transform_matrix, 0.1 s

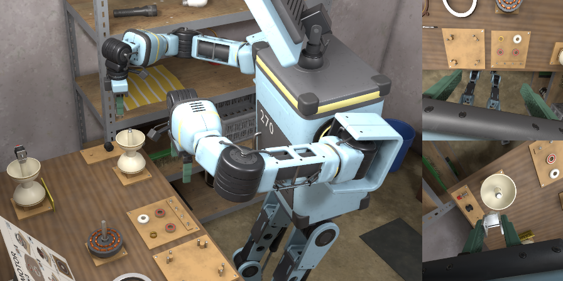R 474 -369 278, 1 -1 -100, 5 100 -1, 32. L 367 -2 298, 0 0 -100, 0 -100 0, 110. Base. Camera 689 1052 1199, -29 -75 -59, -95 32 6
right matrix: -0.999 0.049 0.008 0.474 0.048 0.999 -0.013 -0.369 -0.009 -0.012 -1.000 0.278; gripper: 0.032
left matrix: 1.000 0.001 -0.001 0.367 0.001 -1.000 0.000 -0.002 -0.001 0.000 -1.000 0.298; gripper: 0.110
base: 0.000 0.000 0.000

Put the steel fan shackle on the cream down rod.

right matrix: -0.996 -0.089 0.001 0.460 -0.089 0.996 -0.007 -0.347 -0.001 -0.007 -1.000 0.267; gripper: 0.000
left matrix: 1.000 0.001 0.000 0.367 0.001 -1.000 0.000 -0.002 0.000 0.000 -1.000 0.298
